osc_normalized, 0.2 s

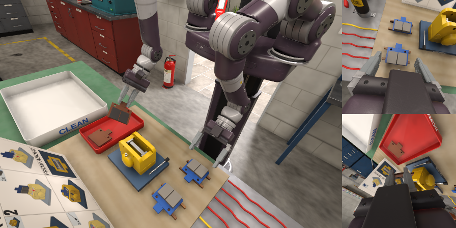R 462 -211 172, 63 -4 -78, -63 56 -54, 26. L 378 139 90, 74 0 -68, 0 -100 0, 94. Base. Camera 751 284 602, -57 -49 -66, -69 72 7

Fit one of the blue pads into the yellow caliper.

[-0.063, -0.114, -0.203, 0.371, -0.002, -0.496, 1.00, 0.000, 0.000, 0.000, 0.000, 0.000, 0.000, -1.00, 0.000, 0.000, 0.000]
